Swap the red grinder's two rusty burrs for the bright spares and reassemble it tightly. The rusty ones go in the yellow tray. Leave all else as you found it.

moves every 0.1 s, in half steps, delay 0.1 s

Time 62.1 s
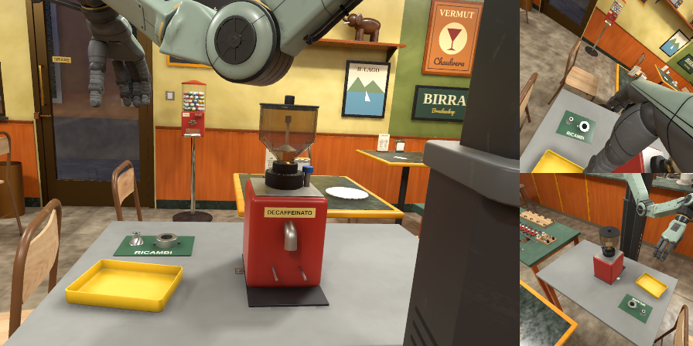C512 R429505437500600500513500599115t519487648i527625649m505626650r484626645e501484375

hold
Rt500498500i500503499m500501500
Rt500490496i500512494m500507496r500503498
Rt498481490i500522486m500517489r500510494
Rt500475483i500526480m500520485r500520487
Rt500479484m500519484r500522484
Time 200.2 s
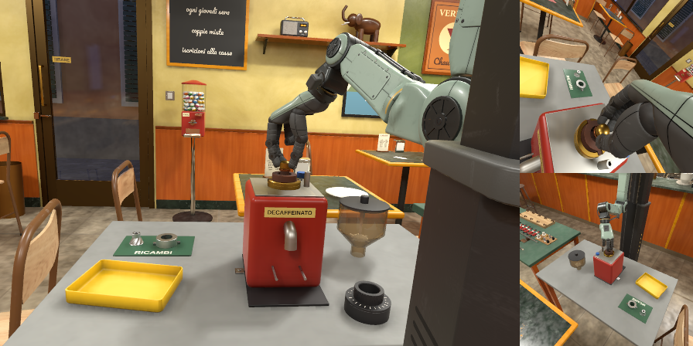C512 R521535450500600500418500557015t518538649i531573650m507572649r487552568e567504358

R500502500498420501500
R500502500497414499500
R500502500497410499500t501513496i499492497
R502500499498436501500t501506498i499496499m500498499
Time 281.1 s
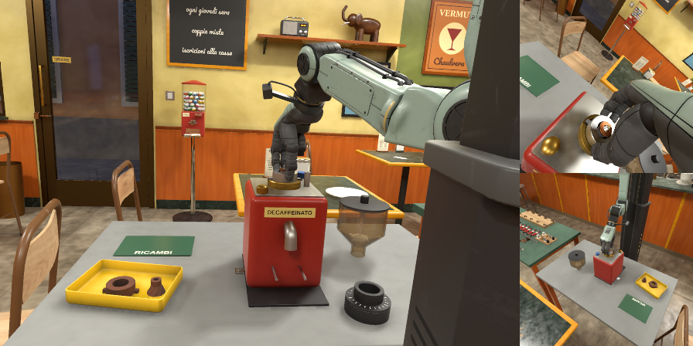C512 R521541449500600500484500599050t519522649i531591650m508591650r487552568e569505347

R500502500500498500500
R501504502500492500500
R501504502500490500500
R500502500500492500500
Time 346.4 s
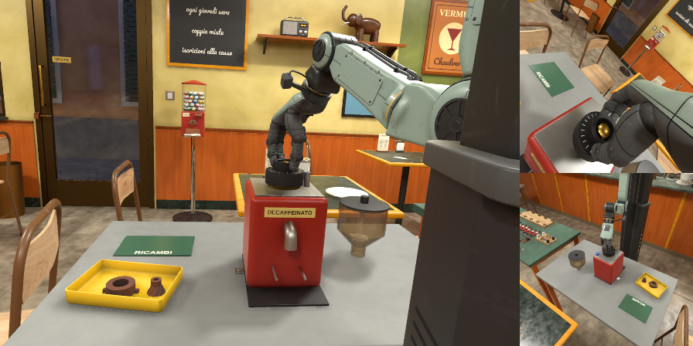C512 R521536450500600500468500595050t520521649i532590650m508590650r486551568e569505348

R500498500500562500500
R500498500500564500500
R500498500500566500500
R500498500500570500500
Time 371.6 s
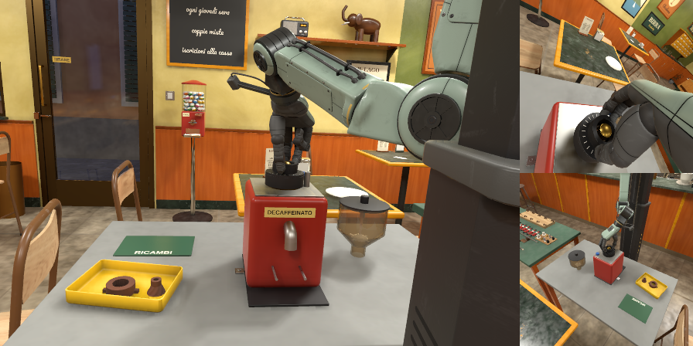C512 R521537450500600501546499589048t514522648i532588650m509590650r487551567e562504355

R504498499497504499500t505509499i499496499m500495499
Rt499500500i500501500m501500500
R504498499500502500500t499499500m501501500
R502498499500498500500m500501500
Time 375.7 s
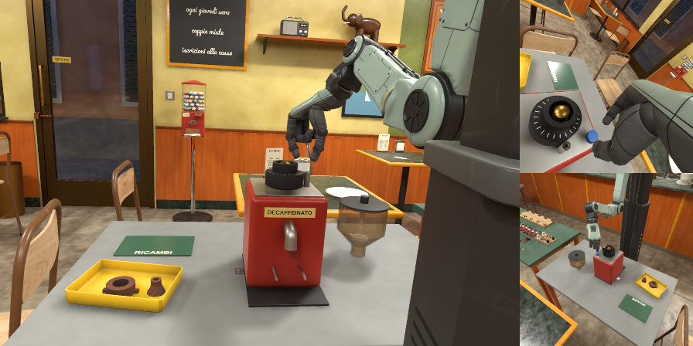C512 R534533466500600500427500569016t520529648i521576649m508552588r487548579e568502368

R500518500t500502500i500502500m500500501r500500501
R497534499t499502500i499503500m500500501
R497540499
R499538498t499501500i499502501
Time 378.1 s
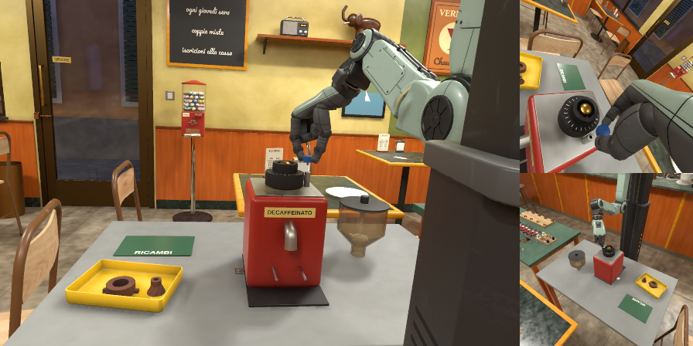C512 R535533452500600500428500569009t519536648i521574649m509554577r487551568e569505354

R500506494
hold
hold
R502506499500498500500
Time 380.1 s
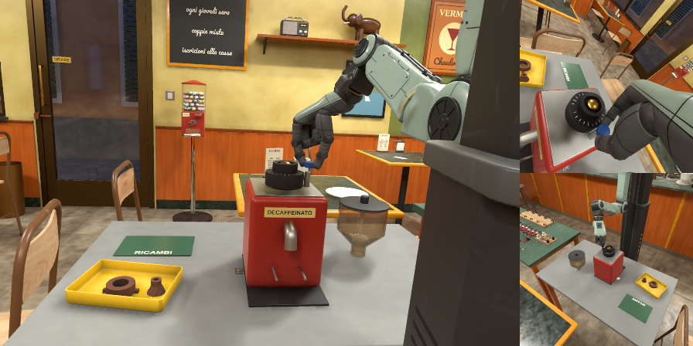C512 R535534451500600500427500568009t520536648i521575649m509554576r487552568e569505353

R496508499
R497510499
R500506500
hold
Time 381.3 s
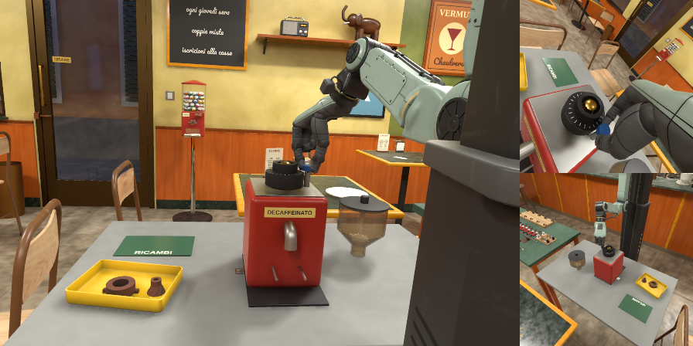C512 R535537451500600500447500585008t519538648i521576650m509554576r487552568e570505348

R500502500500562500500
R502502499502562499500
R501502497502562499500
R500502500499562498500
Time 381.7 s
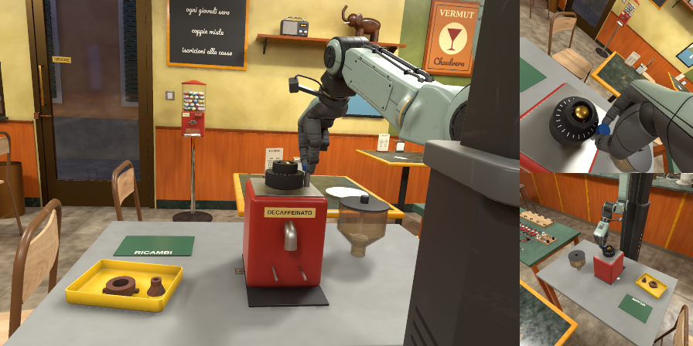C512 R535537451499600500498499600008t520538648i521576650m509554576r487552568e570505344

R500502500497564499500
R500502500500566500500
R500502500500570500500
R500500500499558498500t501506499i501493499
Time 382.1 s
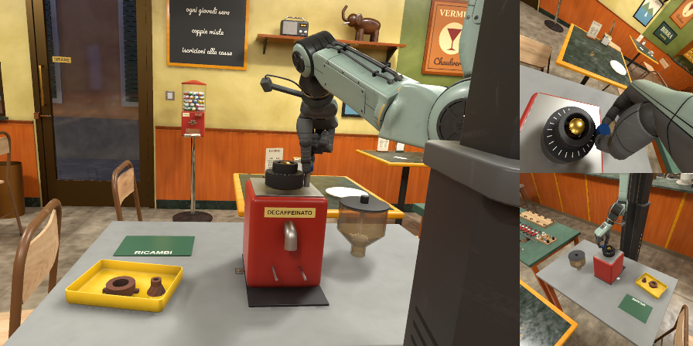C512 R535537451499600501547500588008t520537648i521575650m509554576r487552568e567505351

R500500500499528498500t500501500i500499500
Rt500499500i500501500
R502498499
R500498500498484501500t501500500i500501500
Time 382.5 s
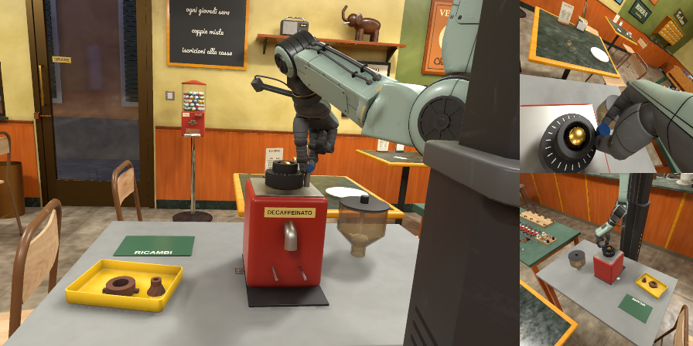C512 R535537451500600500557500582011t520535649i521577650m509554576r487552568e565504353

R501500502500456500500t500499500i500501500
R500500500500436500500t500497500i499503500
R500498500500432500500t500497499
R502498499501434502500t500497500m500499502r500499502
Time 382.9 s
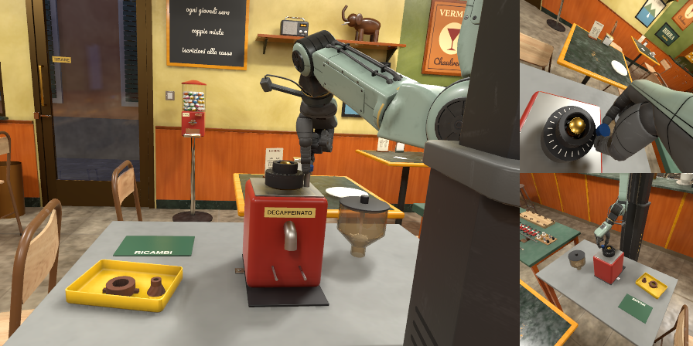C512 R535537451500600499520501598015t520533648i520580650m509554576r487552568e569505347

R500500500503438501500i500501500m500499506r500498506
R501500502503440501500i500501500m500498509
R500500500501440502500t500499500m499499508r500499506
R500498500501440502500t500501500i500499500m499500508r500498507
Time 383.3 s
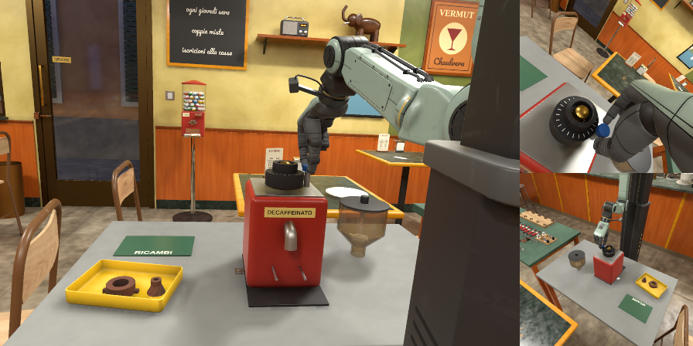C512 R535537451500600500473500596016t520531649i520581650m508552584r487550574e570505344

R500498500500438500500t499504500i500495500
R500500500500436500500r500499504
R501500502500438500500t500504500i501495500
R503500501500460500500t500504500i501495500
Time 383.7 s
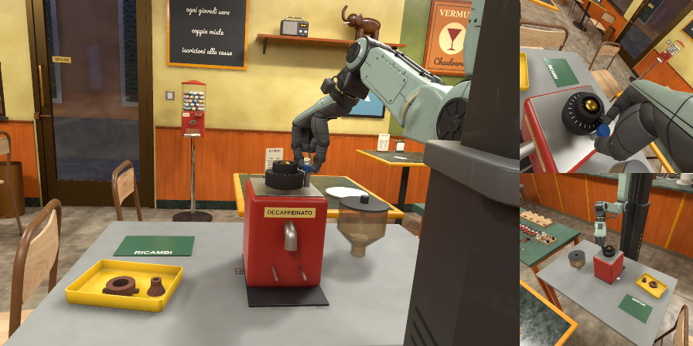C512 R535537451500600500432500573011t519535649i521577650m508553589r487548580e569505350

Rt500504500i500499500
R499500498498498501500t500502499i500496499
Rt500507498i501491497m500500497r500500497
R500500500500522500500t501511497i502486496m500500496r500500496
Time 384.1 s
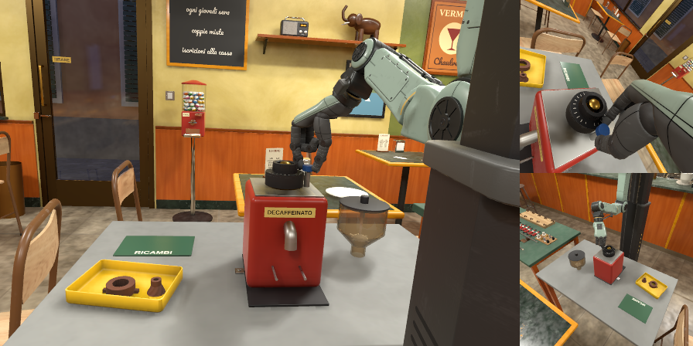C512 R535537451500600500427500569009t519536648i521576650m508553589r487548579e569505352

R500500500500548500500
R499500498500562500500t502512497m500500496r500500496
R501500497502562499500m500500496
R502500499502562499500r500500497
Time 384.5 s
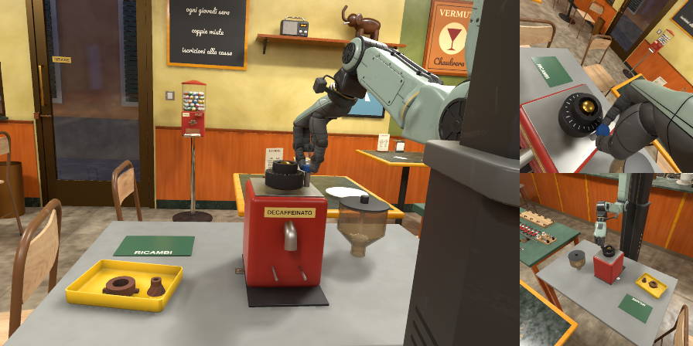C512 R535537451500600500461500592008t518537648i521575650m508553583r487549574e570505345

R500500500500562500500t503511497i502487496m500500496r500501497
R500500500499562498500
R500500500499560498500m500500496r500501497
R500500500500562500500
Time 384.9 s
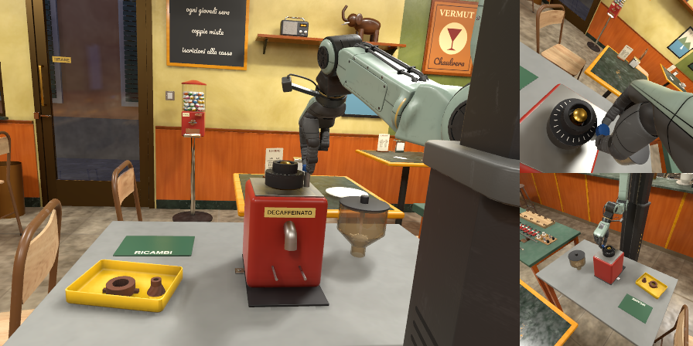C512 R535537451500600500507500600008t519537648i521575650m508553579r487550571e570505345

R500500500500566500500m500500497r500501497
R500500500500570500500
R500500500499562498500t502508498i501492498m500501499
R500500500499534498500t500502500i500498500m500500501r500500501
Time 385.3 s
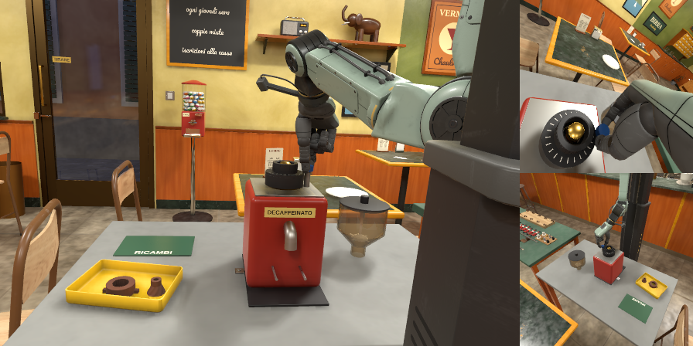C512 R535537451500600500554500584009t519536648i521575650m508553577r487551568e565505353

Rt500499500i500501500r500499502
hold
R500500500500490500500i500501500
R500500500500462500500t500499500i500501500
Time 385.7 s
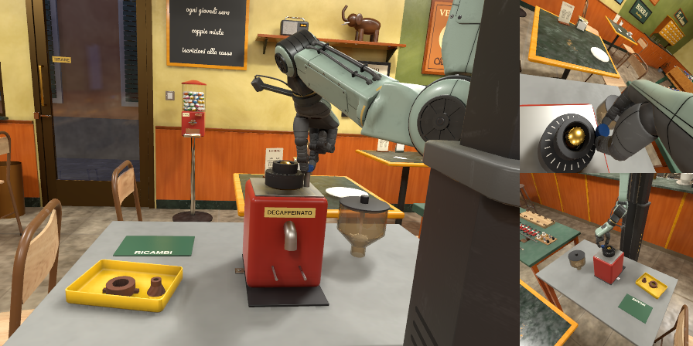C512 R535537451500600500557500582011t519535648i521577650m508553578r487550570e565504354

R500500500500438500500t500496500i499504500
R502500499500432500500
R502498499501434502500m500500502r500500501
R500498500501436502500i500502500m500498504r500499505
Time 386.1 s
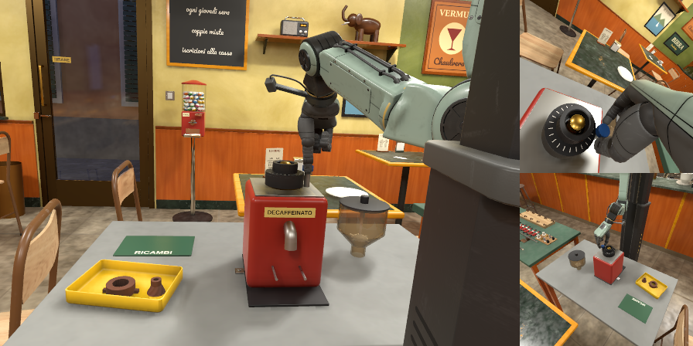C512 R535537451500600500510500599017t519531648i520580650m508553578r487550570e570505346

R500500500501438502500t501500500m500499509r500499507
R500500500501440502500m500500507r500499507
R500500500501442502500m500501505r500500505
R500500500500440500500t500503500i500496500m500501504r500500503
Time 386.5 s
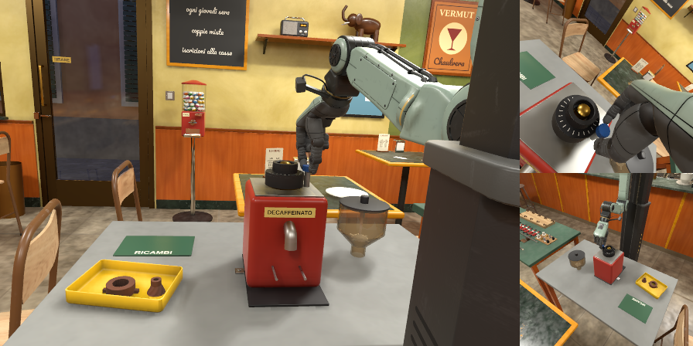C512 R535537451500600500465500594017t519531648i521582650m508552586r487548578e570505345

R502500499500436500500t500507500i500494500
R501500502500436500500t500504500
R501500502500454500500t500504500i500494500
R501500502500480500500t500499500i500498500
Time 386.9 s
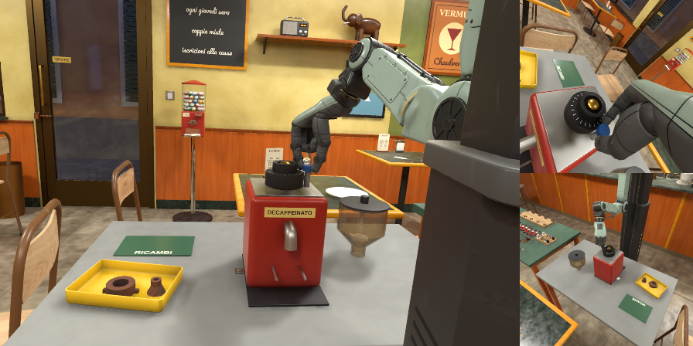C512 R535537451500600500428500570010t520535649i520577651m508553589r487548579e569505352

Rt500504499i501494498m500500499r500500499
Rt501510497i502491497m500500496r500500497
Rt501513496i502487496r500500496
R499500498500516500500t501512497m500500496
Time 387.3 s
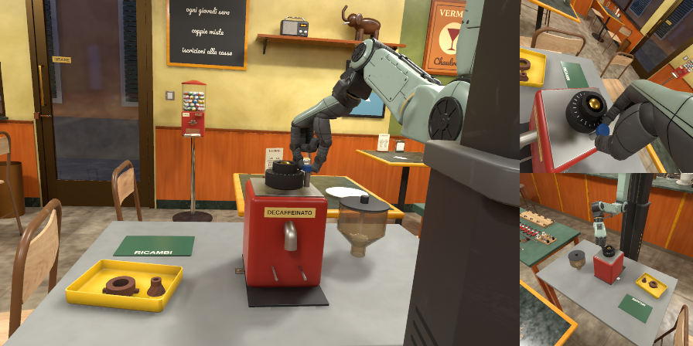C512 R535537451500600500427500569008t520537648i521576650m508553586r487548577e569505352

R499498498500544500500m500500496r500500497
R499498498500560500500m500500496r500500497
R499498498500564500500m500500496r500500497
R500500500500562500500m500500496r500501497
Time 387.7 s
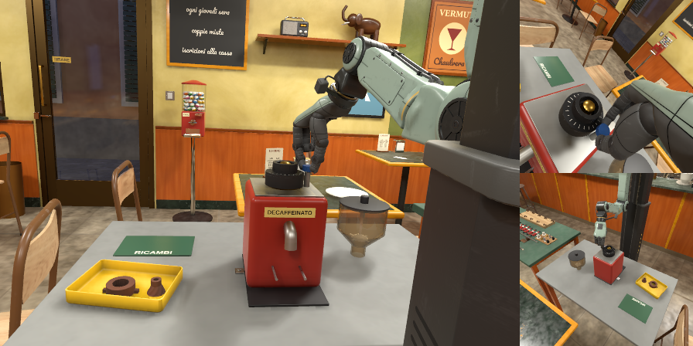C512 R535537451500600499459500591008t519537648i521576650m508553581r487548573e570505346

R500500500502560499500r500501497
R500498500502562499500t503511497m500500497r500501497
R500498500500562500500m500501497r500501497
R500500500500562500500
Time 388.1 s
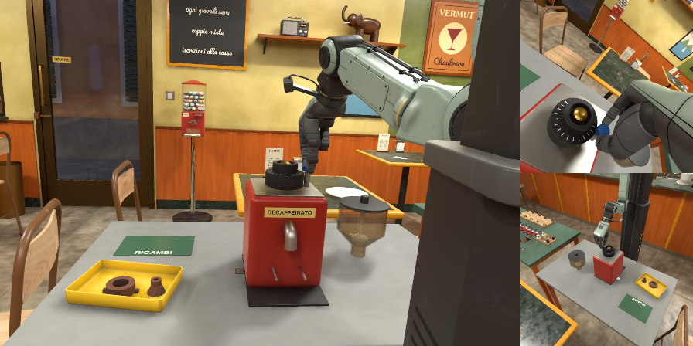C512 R535537451500600500499500600008t519537648i521575650m508553578r487550570e570505344

R500500500500564500500
R500498500499568498500m500500499r500502499
R498498501499566498500t501509498i501491498r500501499
R498498501500542500500t500503499i500497499
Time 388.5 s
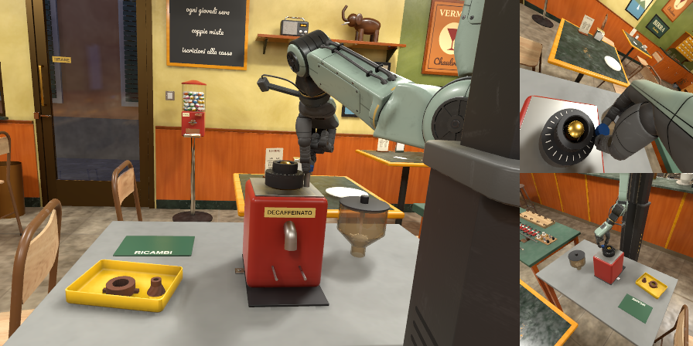C512 R535537451500600500552500585009t519537648i521575650m508554576r487552568e566505352

Rt500499500i500501500m500500501r500499501
hold
R502500499498492501500i500501500
R500500500498468501500t501499500i500501500
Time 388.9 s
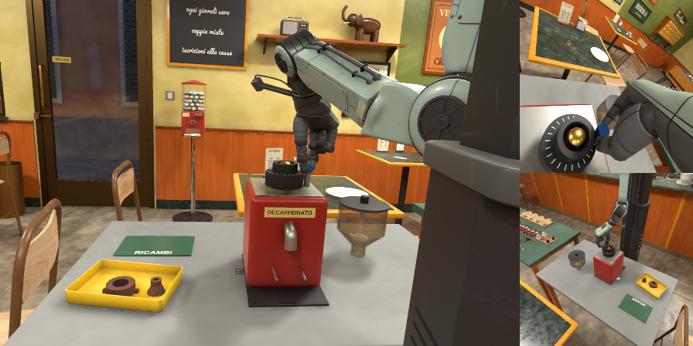C512 R535537451500600500556500583011t519535648i521577650m508554577r487551569e565504353

R500500500500442500500t500497500i499503500
R502500499502432499500t500496500i499503500
R501500497502434499500t500497500i500503500m500500502r500499502
R502500499501436502500i500502500m500498505r500498506
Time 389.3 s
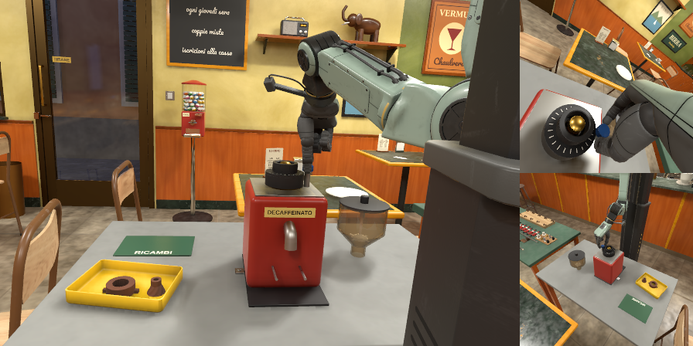C512 R535537451501600500513500599016t519531648i520580650m508554577r487550569e570505346

R500500500501438502500m500499504r500498507
R500500500500440500500m500497506r500499507
R500500500500440500500m500498505r500500505
R500500500501440502500t500502501i500496500m499500508r500500504
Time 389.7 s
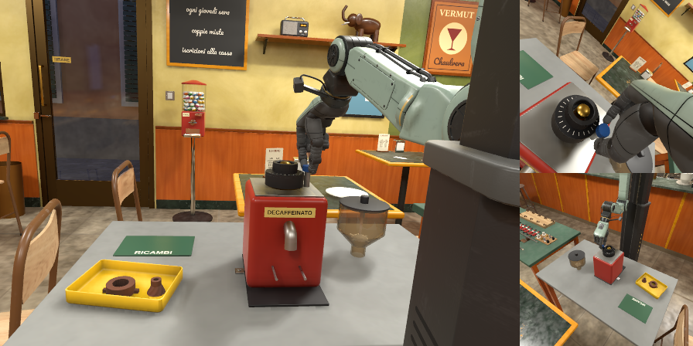C512 R535537451501600500472500596016t519531648i520582650m508551583r487548577e570505344

R502500499501438502500t500506501i500494500
R503500501500436500500t500504500
R501500502500448500500t500506500i501493500
Rt500502499i500496499
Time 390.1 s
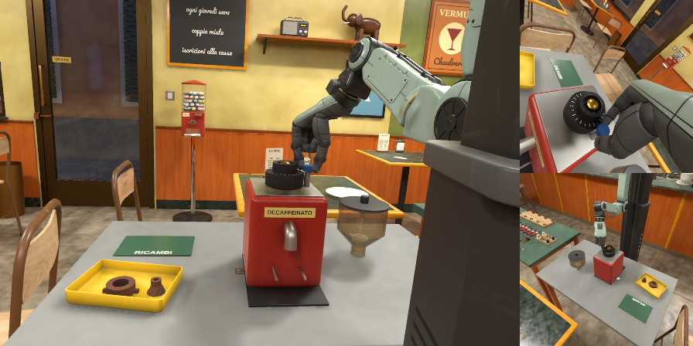C512 R535537451500600501429500570010t519536649i520577651m508552589r487548580e569505351

R499500498498494501500t500507498i501493498m500501499r500500499
Rt501512496i502489496m500500496r500500496
R499500498500512500500t501513496i502487496
R500500500500538500500m500500496r500500496
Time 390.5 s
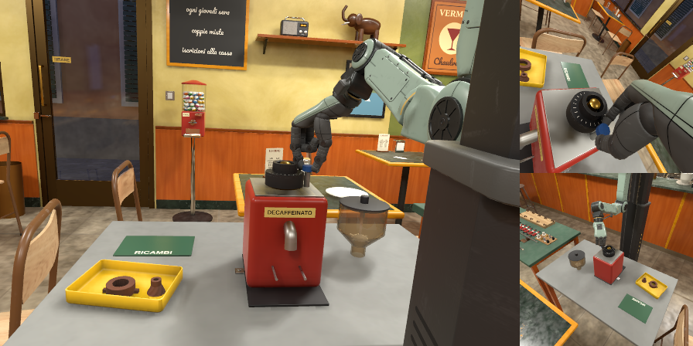C512 R535537451500600500429500571007t519537648i521576650m508552586r487548577e569505351

R499498498500558500500i502487496m500500496r500500497
R499498498500564500500t502512497r500500497
R500498500500562500500m500500496r500500497
R500498500502562499500m500500496r500501497
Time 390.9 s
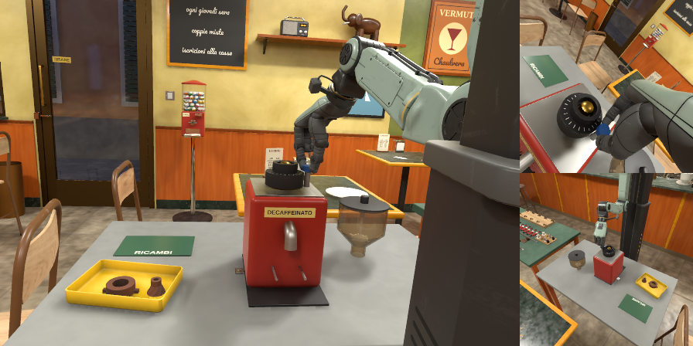C512 R535537451499600499467500595007t518537648i521576650m508553582r487548573e570505345

R500498500501562497500
R500498500499562498500m500500497r500501497
R500498500500562500500m500500497r500501497
R500498500500564500500
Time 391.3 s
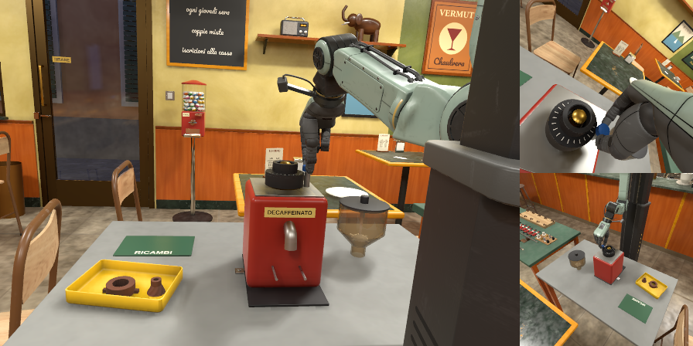C512 R535537451500600500514500599008t519537648i521575650m508553578r487550569e570505346

R500498500500568500500t503512497m500501498r500501498
R500498500500568500500t502511497i501489497r500501499
R498498501499546498500t501505499i501496499
R498498501499518498500t499500500i500501500m500499501r500499501
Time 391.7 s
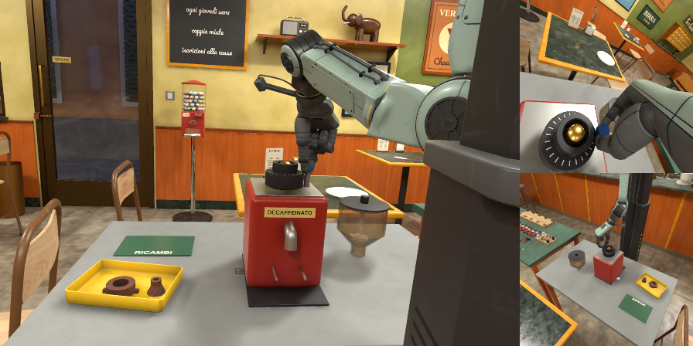C512 R535537451499600500554500584008t519537648i521575650m508554576r487551567e566505352

Rt500499500r500499501
R500498500500496500500i500501500
R500500500500474500500t501499500
R500502500498446501500t501498500i500502500
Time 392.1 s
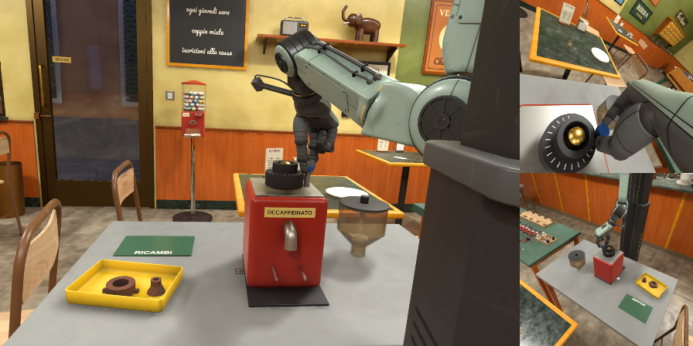C512 R535537451500600500551500586011t519535649i521577650m508553577r487550568e566505352

R502500499500432500500t500496500i499504500
R502498499501432502500
R502500499501436502500m500500505r500499504
R500500500501438502500m500500507r500499507
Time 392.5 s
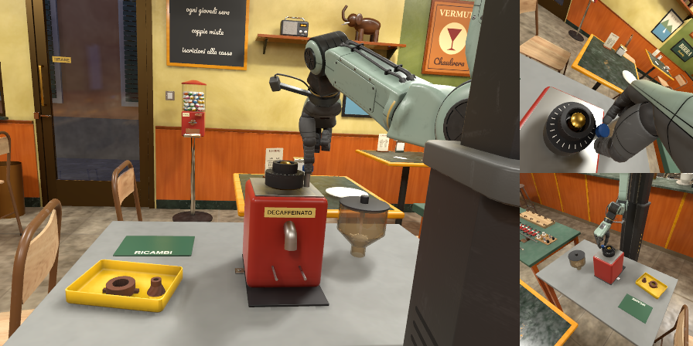C512 R535537451500600499503501600016t519531649i520581650m508552578r487550569e570505345

R500500500501440502500t501499500m500500509
R500500500500440500500r500499507
R502500499502440499500t500502500i500497500m500500506r500500505
R502500499501438502500t500505500i500494500r500500504
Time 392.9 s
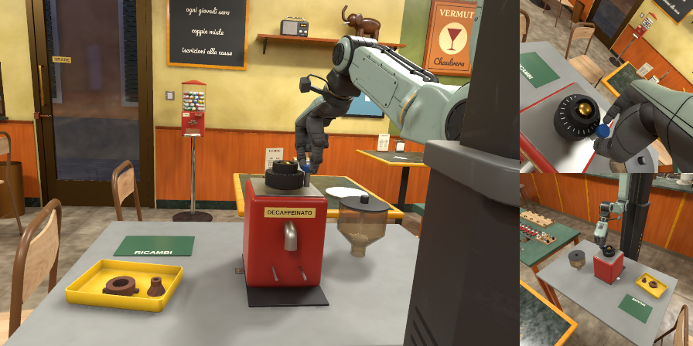C512 R535537451500600500463500593017t520531649i520582650m508552586r487548577e570505345

R500500500501436502500
R501500502500444500500t500504500i501494500
R500500500500468500500t500504500i500499499
R500500500
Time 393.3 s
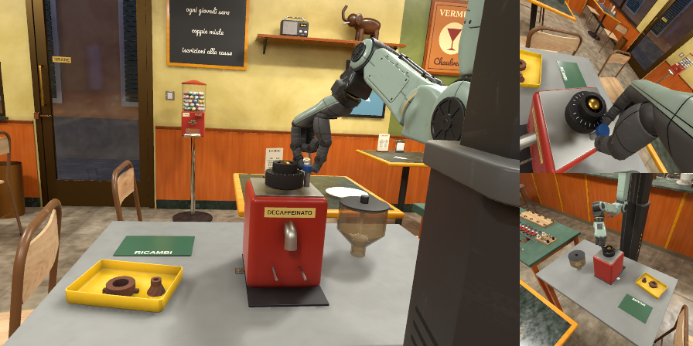C512 R535537451500600501427499568010t520535649i521576651m508552590r487549580e569505352

Rt500503499i501495499
Rt501507498i502489498m500500497r500500497
R500500500498510501500t501511496i502484496m500499496r500500496
R500500500498534501500t501511497i502485496
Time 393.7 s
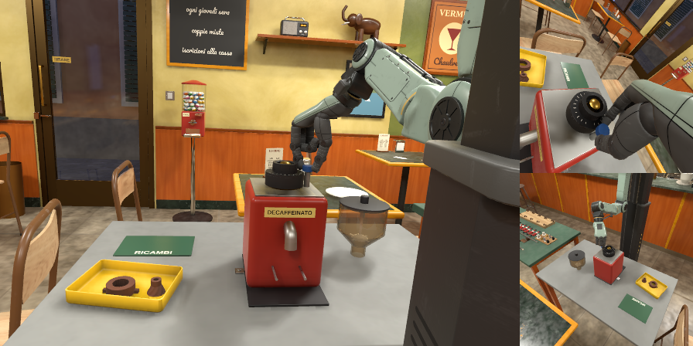C512 R535537451499600500429499570008t520537648i521575650m508552587r487549577e569505352

R501500497499554498500m500500496r500500497
R501500497501562497500t501512497m500500496r500500497
R501500497500562500500t502512497m500500496r500500497
R501500497500562500500m500500496r500500497
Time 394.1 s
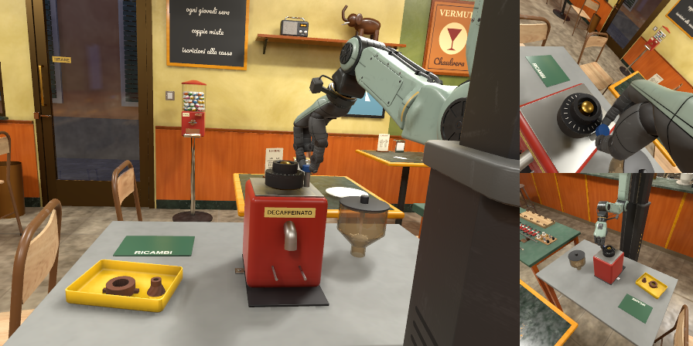C512 R535537451500600500465500594007t518537648i521575650m508552583r487549573e570505345

R502500499500562500500m500500496r500501497
R501500497500562500500
R499500498499562498500m500500497r500501497
R499500498499564498500
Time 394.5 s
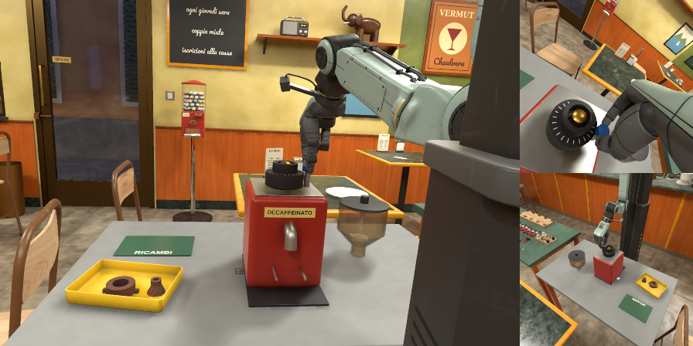C512 R535537451499600500506500600007t519537648i521575650m508552579r487550571e570505344

R500500500499566498500m500501498r500501498
R500500500499570498500t502511497i502487496
R499500498499554498500t501505499i501494499
Rt500501500i500501500m500499501r500499501
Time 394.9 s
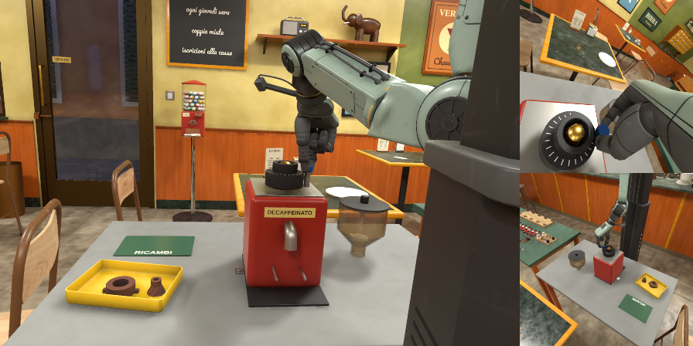C512 R535537451500600501556500583008t519536648i521575650m508553577r487551568e565505353

Rt500499500
Ri500501500
R500500500500480500500t500499500
R500500500500450500500t500498500i500501500
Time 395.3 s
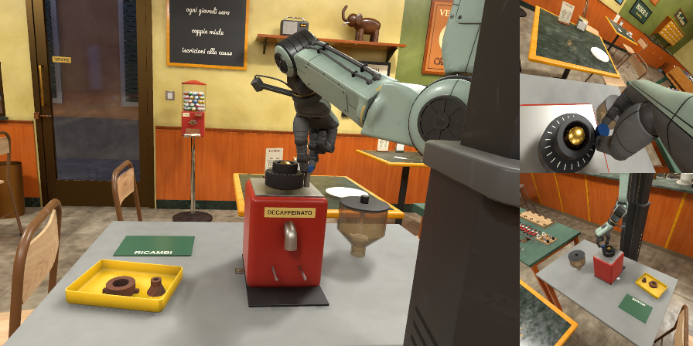C512 R535537451500600500552500585010t519535648i521577651m508552578r487550569e565505352

R502500499500434500500t500495500i499505499m500500501r500500501
R502500499501432502500t500495500i498506499m500498504r500499505
R500498500501434502500t501497500i499504499m500500507r500499507
R500498500501438502500i500501500m500500508r500499507
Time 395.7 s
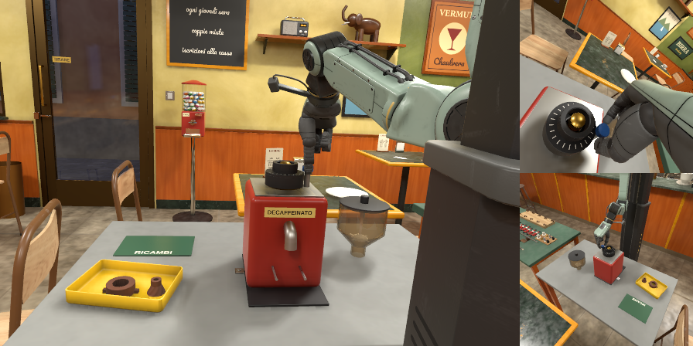C512 R535537451500600499511501599016t519531648i520582650m508551580r487549572e569505346

R501500502501440502500m500500504r500500505
R501500502501440502500m500500503r500500503
R500500500501440502500t500501500m499502504r500500502
R500500500500438500500t500505500i500496500
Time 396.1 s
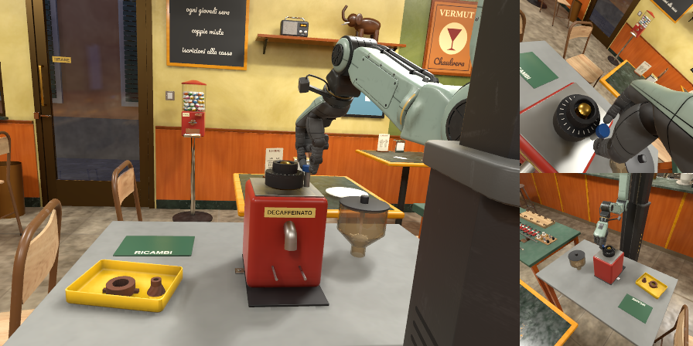C512 R535537451500600500460500592017t520530648i520582650m508551587r487548579e570505345

R500500500500436500500t500508500i501493500r500500501
R501498502500442500500t500509500i501490500
R501500502500464500500t500502499i500497499m501500500
Rt500505498i500494498m500500497r500500497
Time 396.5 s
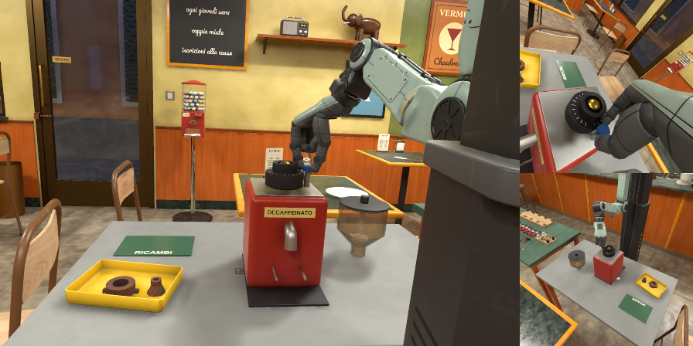C512 R535537451500600500429500570009t520536649i521577651m508553590r487548580e569505351

Rt500511497i501491497m500500496
R502500499500504500500t500511497i502490497r500500496
R502498499500528500500t500511497i502489497m500500496r500500496
R500500500500552500500m500500496
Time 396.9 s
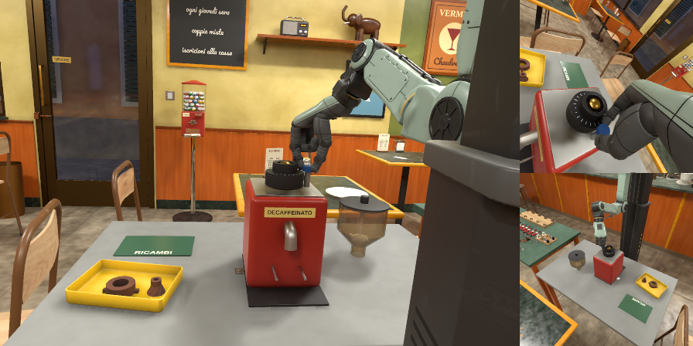C512 R535537451500600500433500575008t520538648i521576650m508553585r487548575e569505350

R500500500500562500500m500500496r500500497
R500498500500562500500m500500496r500501497
R500498500502562499500m500500496r500501497
R502500499502562499500
